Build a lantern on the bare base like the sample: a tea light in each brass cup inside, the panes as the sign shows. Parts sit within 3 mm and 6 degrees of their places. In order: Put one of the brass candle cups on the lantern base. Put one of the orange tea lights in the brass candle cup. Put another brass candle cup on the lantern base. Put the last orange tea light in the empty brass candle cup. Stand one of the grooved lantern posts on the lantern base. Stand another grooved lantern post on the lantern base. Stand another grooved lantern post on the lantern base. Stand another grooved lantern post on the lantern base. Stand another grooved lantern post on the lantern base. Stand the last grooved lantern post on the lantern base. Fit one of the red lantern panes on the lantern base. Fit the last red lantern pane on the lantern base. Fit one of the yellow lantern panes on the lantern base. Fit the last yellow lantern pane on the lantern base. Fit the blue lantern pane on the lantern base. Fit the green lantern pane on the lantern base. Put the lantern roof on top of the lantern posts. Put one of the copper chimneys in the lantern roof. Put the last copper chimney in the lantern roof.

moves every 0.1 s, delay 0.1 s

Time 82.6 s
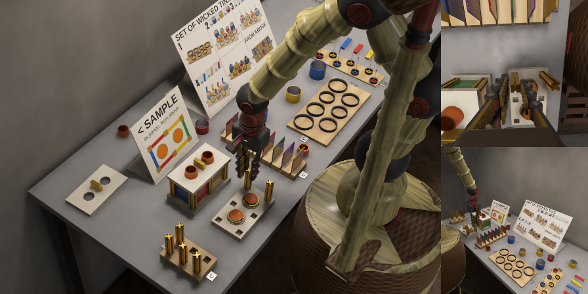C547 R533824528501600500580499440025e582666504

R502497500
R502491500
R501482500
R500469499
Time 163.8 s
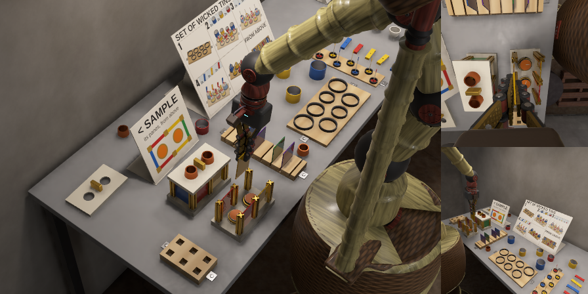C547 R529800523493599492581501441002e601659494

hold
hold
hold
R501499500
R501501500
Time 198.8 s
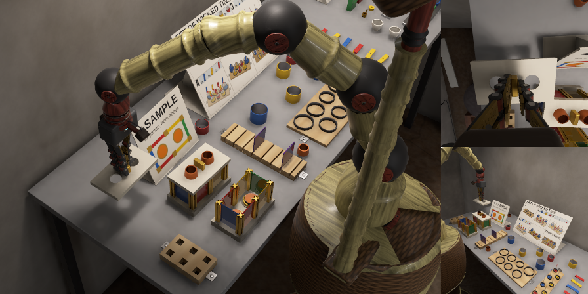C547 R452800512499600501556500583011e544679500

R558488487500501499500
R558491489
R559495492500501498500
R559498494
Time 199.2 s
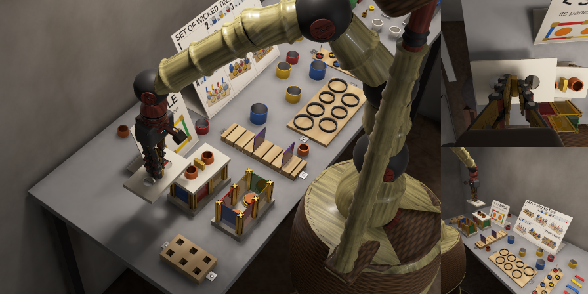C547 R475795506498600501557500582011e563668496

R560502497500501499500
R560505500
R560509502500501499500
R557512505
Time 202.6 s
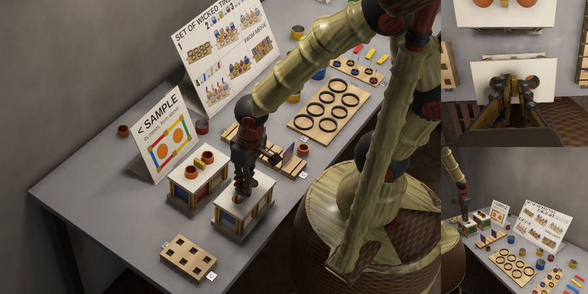C547 R530815508500600500560500580013e592663495

R502498500500500500536
hold
hold
R501499501
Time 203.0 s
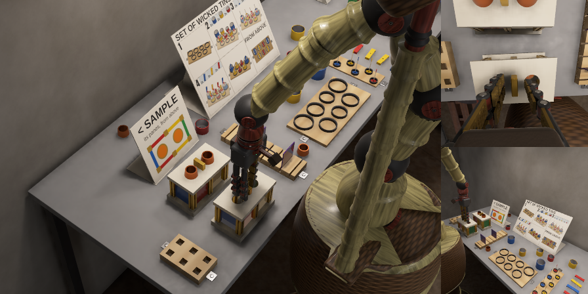C547 R530815508500600500560500580043e592663495

hold
R501498500
R502492500
R501485500
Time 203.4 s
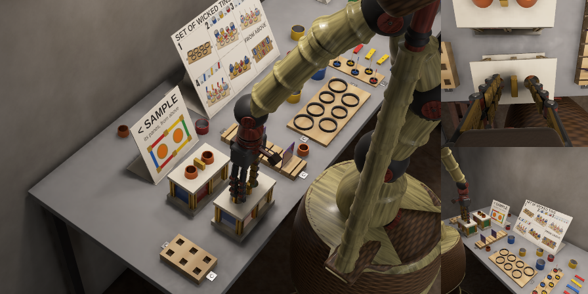C547 R530815509500600500560500580054e592663495

R496474504
R489467509500499500500
R478467519500496500500
R468471528501494500500
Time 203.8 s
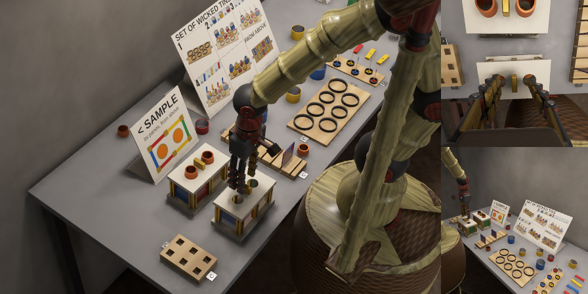C547 R528806510499600500559500580054e598661493

R461475533501492501500
R460477533501490501500
R461478533501489501500
R461479533501488502500
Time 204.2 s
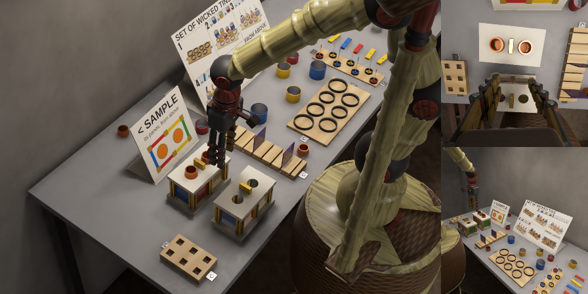C547 R513796523499600501550500587054e591661497

R461480533501488502500
R461481533501489502500
R460483534501489502500
R459485534501489502500
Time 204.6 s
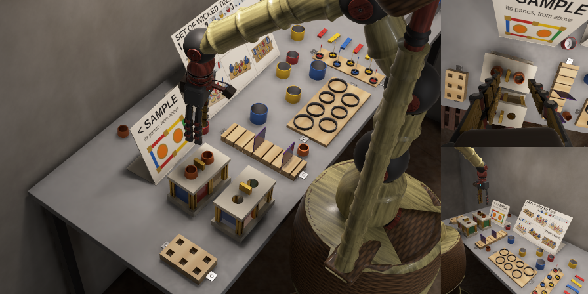C547 R496787537497600501534500594054e580662503

R459486534501488502500
R459488534501488503500
R459491535501489503500
R459495535501489502500
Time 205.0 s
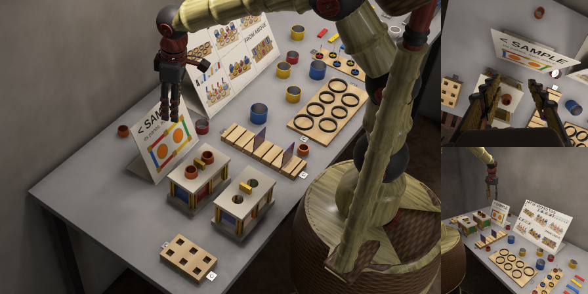C547 R478782551495600500518500598054e567667510

R458499535501489502500
R458504535500489503500
R460511533500488503500
R462519532501488503500
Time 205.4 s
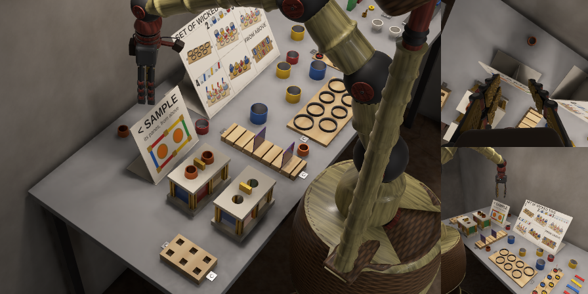C547 R460782566493600499502501600054e552676521

R466528529501489503500
R471535525500489503500
R477543519500489503500
R483548515501489503500
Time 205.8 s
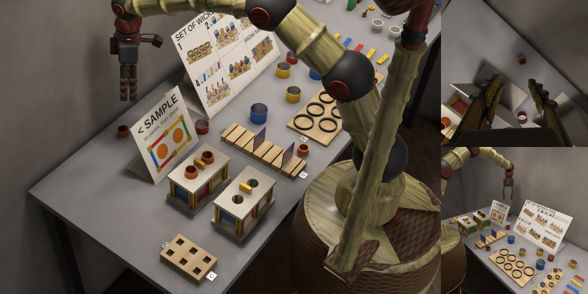C547 R445793579491600498485501599054e538690531

R490551510501490502500
R494549506500491502500
R498544502500494502500
R500535501500497502500
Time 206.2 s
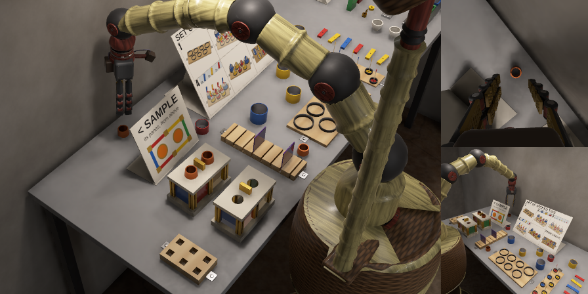C547 R439814584490599496470501595054e530704537

R501525499
R502516499
R502508499
R502503500
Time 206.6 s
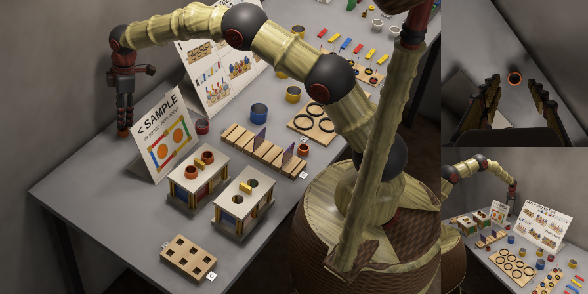C547 R438826584489599496468501595054e528710539

R502500500
hold
hold
hold
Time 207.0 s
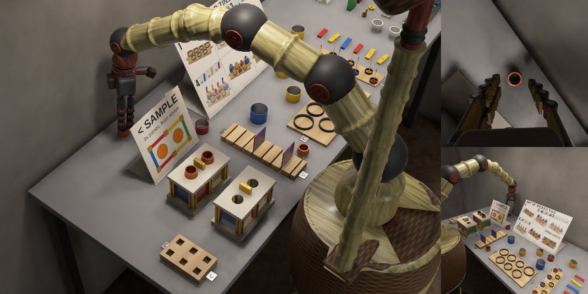C547 R439827584488599496468500595054e527710539

R500502499
R500508499
R500515499
R500518500
R501517500
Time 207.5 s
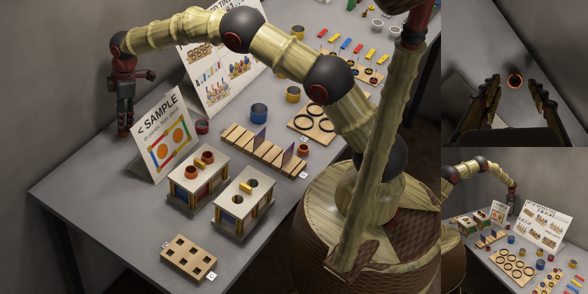C547 R438831584489599496468500595054e526712540

R502513500
R502507500
R502503500
R502501500
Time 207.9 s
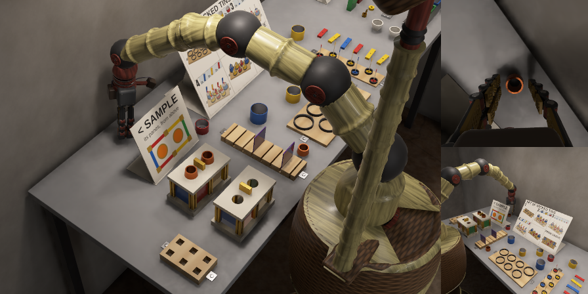C547 R438837584489599496468500595054e525716540

hold
hold
R501498500
R501498500500500500471
hold
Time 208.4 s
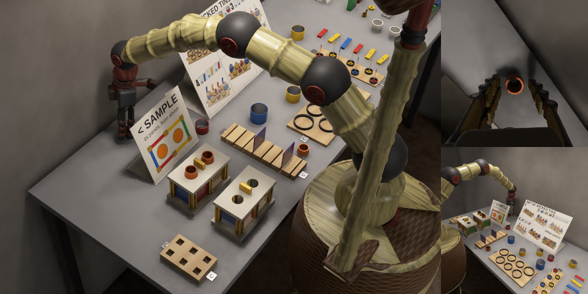C547 R438838584489599496468500595054e525716540

hold
hold
hold
hold
hold
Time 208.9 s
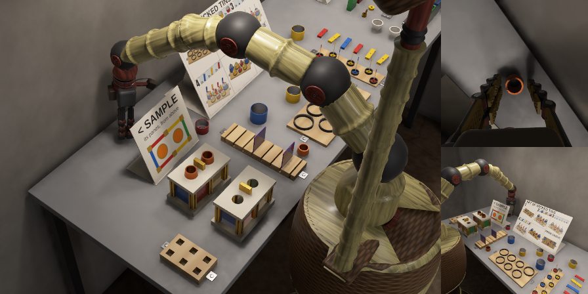C547 R438838584489599496468500595046e525716540

hold
hold
hold
hold
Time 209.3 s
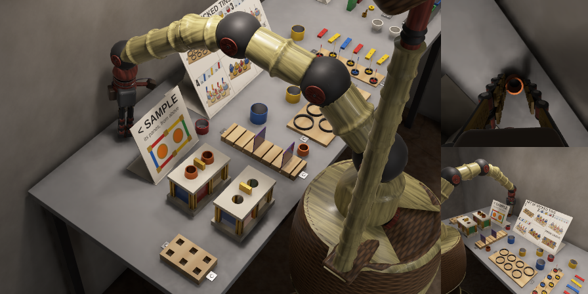C547 R438838584489599496468500595034e525716540

hold
hold
R502494500
R502488500
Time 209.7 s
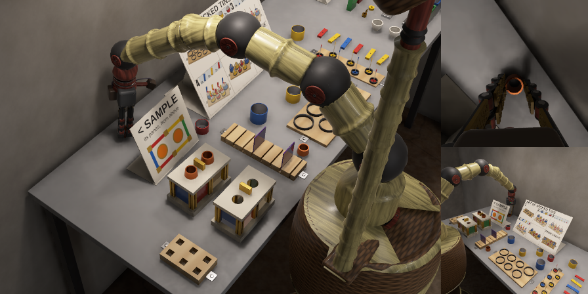C547 R438838584489599496468500595034e525716540

R501478500
R501468500
R501456499
R503448499500499500500
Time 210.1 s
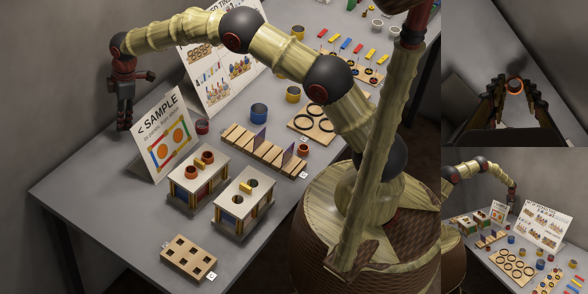C547 R438829584488599496468500595034e526712539

R506443496500498500500
R510443493500496500500
R515446487500494500500
R521449482500493499500
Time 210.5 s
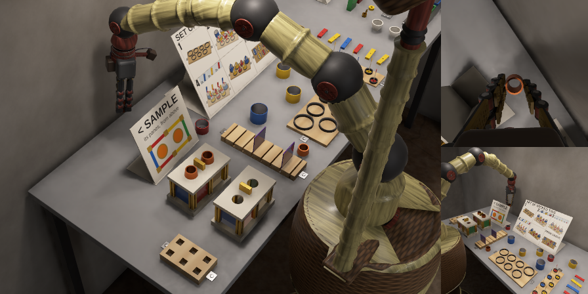C547 R440806582488599496464499593034e533700536

R528455476500492499500
R533461472499492499500
R537470468499492499500
R539476466499492499500
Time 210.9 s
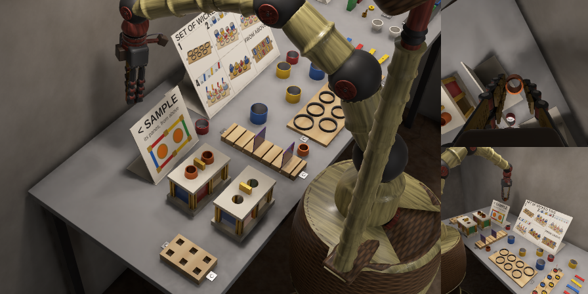C547 R452789571488599495454499589034e544685527

R541482464500492499500
R542487462499492499500
R543492462499492499500
R544496462499492499500
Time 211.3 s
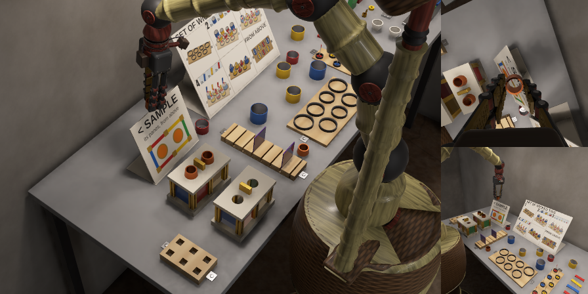C547 R468783556489599494444499583034e559672517

R544499462499493499500
R543502462499493499500
R543505462500492499500
R543508462500492499500
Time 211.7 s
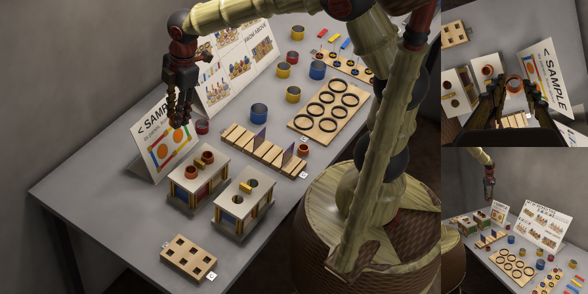C547 R485784540490599493436499577034e574665507

R543509462499492500500
R542511463499492500500
R542513464499492499500
R541515464499492499500
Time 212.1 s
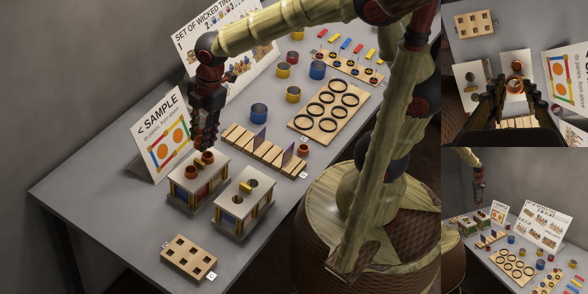C547 R502789524490599492428498569034e588661499

R540517465499493500500
R540519465499493500500
R538521467499494500500
R533522471
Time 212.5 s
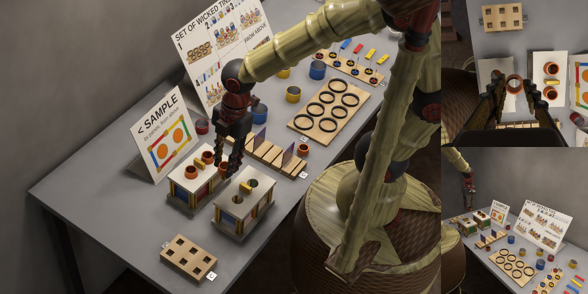C547 R518797509491599491421498561034e599660494

R522525482500498499500
R511525492
R504520498
R501512500
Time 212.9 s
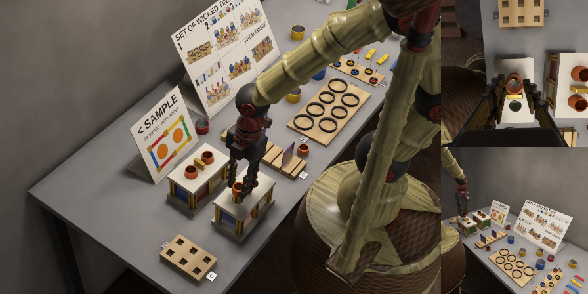C547 R525808502493599491419499559034e599662493

R502504500
R503501500
hold
hold
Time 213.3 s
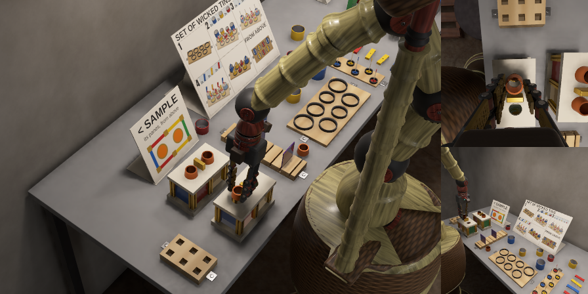C547 R525810502492599491419499559034e597663493

hold
hold
hold
R501499500
hold
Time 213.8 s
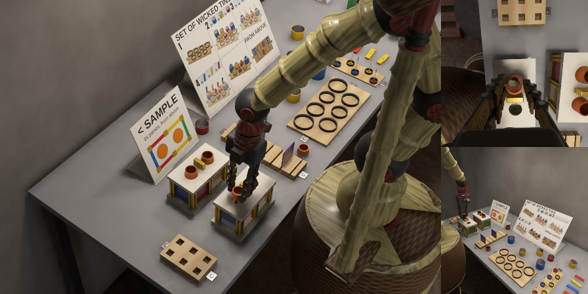C547 R525810502492599491419499559034e597663493

hold
hold
R502499500
R502500499
R501502499
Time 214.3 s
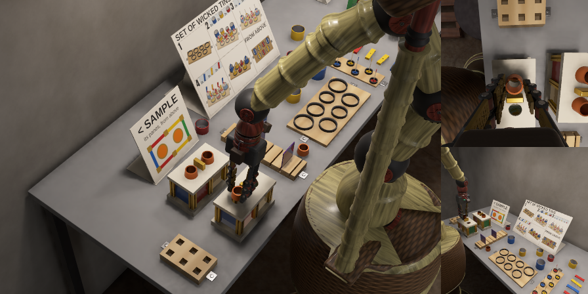C547 R525811502492599491419499559034e597663493

R501503500500501500500
R501503500
R501503500
R502503500500500501500
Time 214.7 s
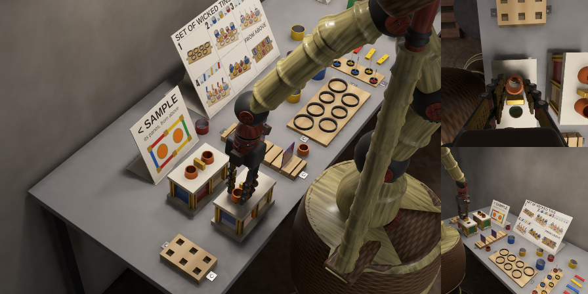C547 R525813502493599491420499560034e595663494

R502503500
R502503500
R501502500
R501501501
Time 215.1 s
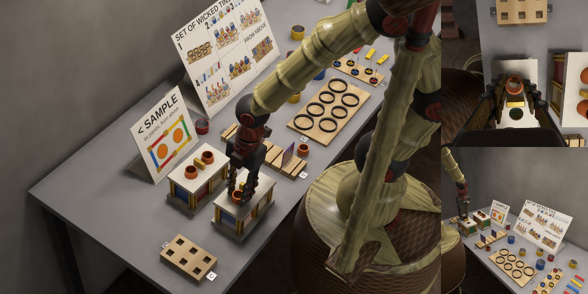C547 R525815502492599491420499560034e594664494

hold
hold
hold
R501498500
hold
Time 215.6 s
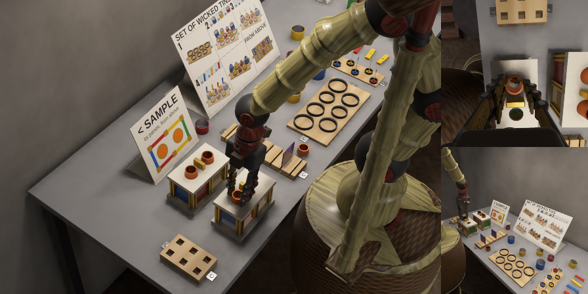C547 R525815502492599491420499560034e593664494

hold
R502499500
R502499500500500500520
hold
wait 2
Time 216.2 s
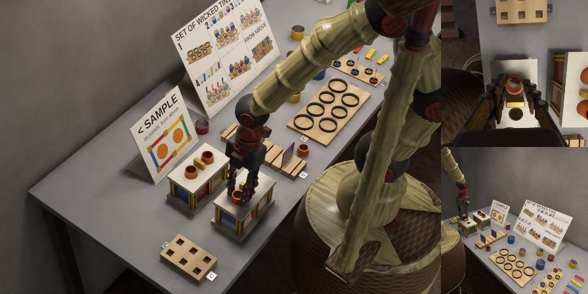C547 R525815502492599491420499560034e593664494

hold
hold
hold
hold
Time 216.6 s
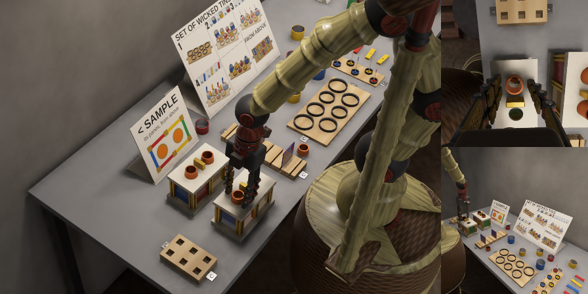C547 R525815502492599491420499560054e593664494

hold
R501494500
R501488500
R502479505
R504470511
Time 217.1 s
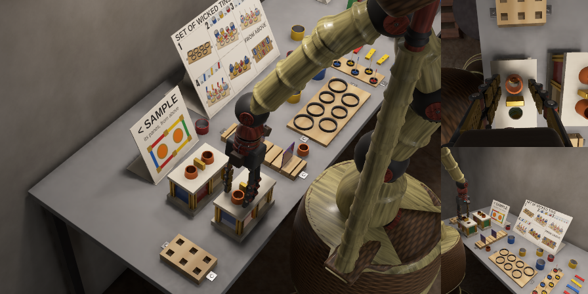C547 R525813502492599491420499560054e595663494

R509472526500499500500
R514483542501498499500
R520493551501497498500
R523497553502497498500
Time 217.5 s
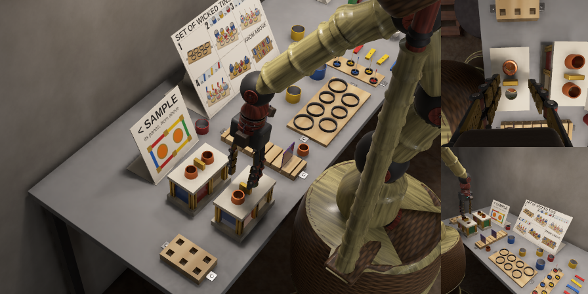C547 R528803512492599491419499559054e603661493

R527499551503497498500
R531501549503496498500
R534503547503496498500
R536504546503496498500
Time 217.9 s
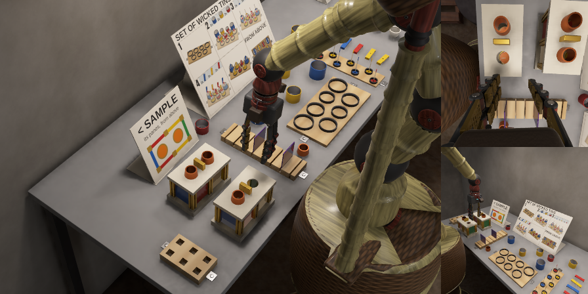C547 R539803533494600492416499554054e603661495

R538506543504497498500
R540508541504497498500
R543512538504496497500
R544515535503496497500
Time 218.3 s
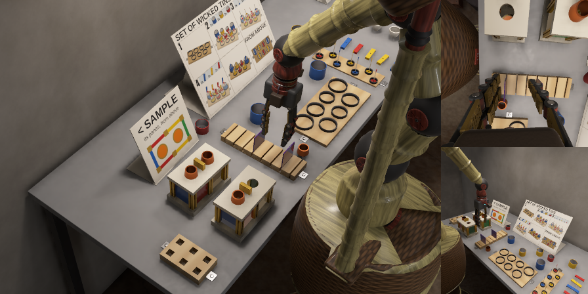C547 R554806551496600495414499550054e602662498

R543521530503497498500
R541527525503497498500
R533531517503497498500
R522532510503498498500
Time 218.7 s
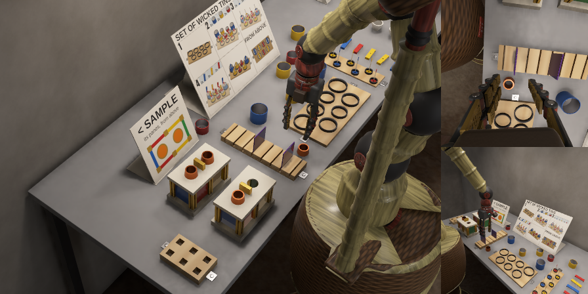C547 R571814564498600497411499546054e601664506

R512527505
R505520501
R502512499
R501506498
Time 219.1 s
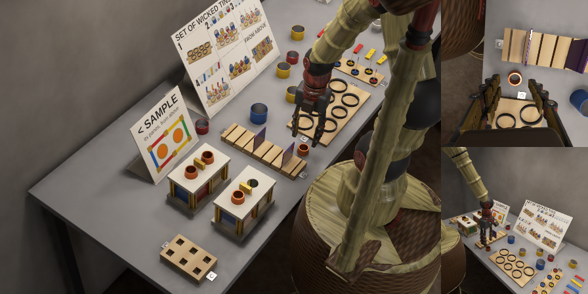C547 R577826567499600499410500544054e598668516

hold
hold
hold
hold
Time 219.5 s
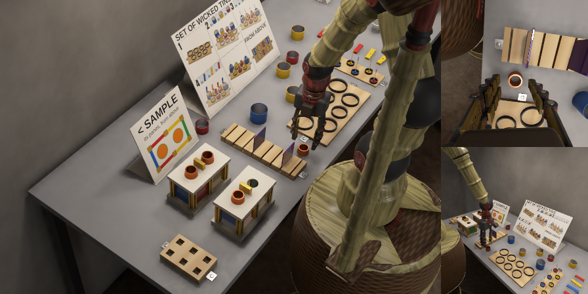C547 R577827567500600500410500544054e598669517

hold
R500499499
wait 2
R501503501
R502508504
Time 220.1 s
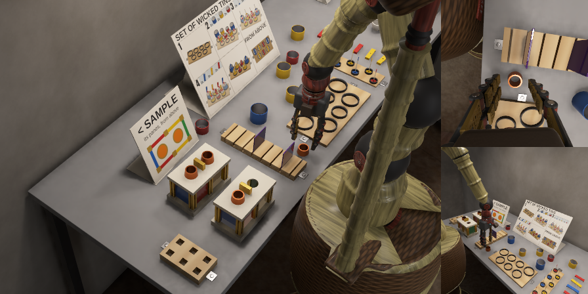C547 R577828566500600500410500544054e597669517

R502516504
R502520503
R501520501
R501515500
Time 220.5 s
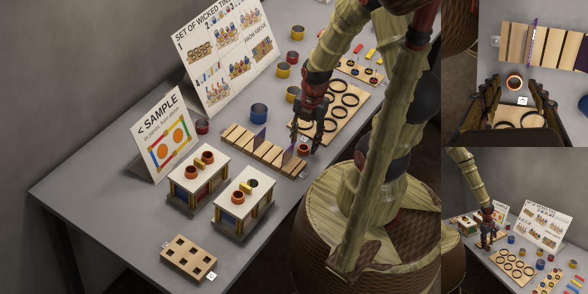C547 R577835568500600500410500544054e595673523

R501510499
R501505499
hold
hold
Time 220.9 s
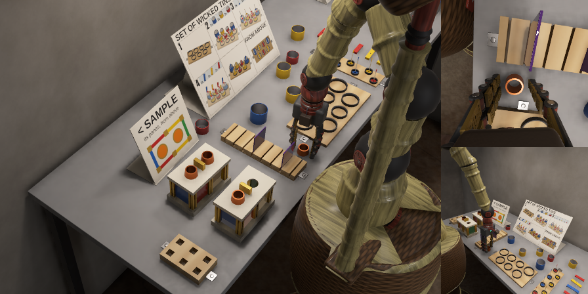C547 R577839568500600500410500544054e594676528

R500499499
hold
R500499499500500500471
hold
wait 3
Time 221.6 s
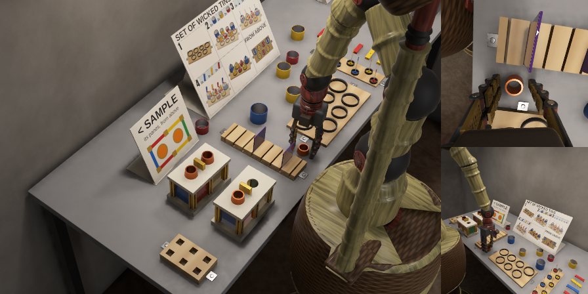C547 R577839568500600500410500544053e593676528

hold
hold
hold
hold
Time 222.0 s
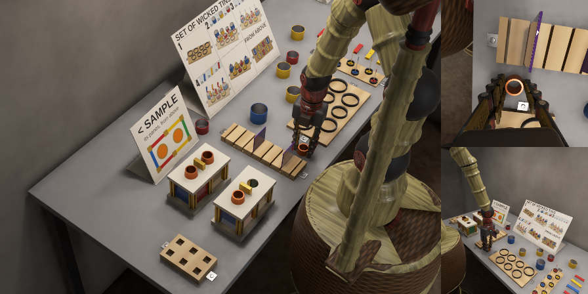C547 R577839568500600500410500544035e593676528

hold
R501498499
R501494499
R501488500
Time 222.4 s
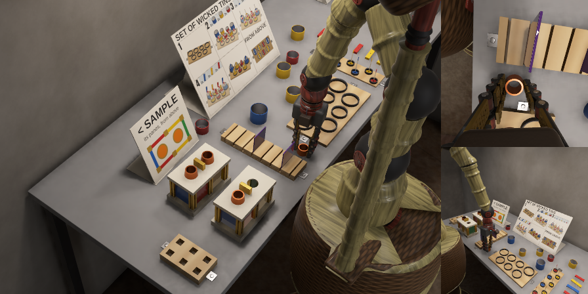C547 R577839568500600500410500544034e594676528

R501478500
R500467500
R498455499
R495447497
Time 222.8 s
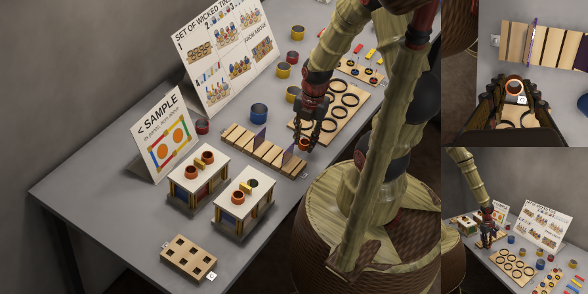C547 R577831568500600500410500544034e596671521

R485448491499502500500
R473454484499504500500
R463464476499504500500
R459473470499504500500
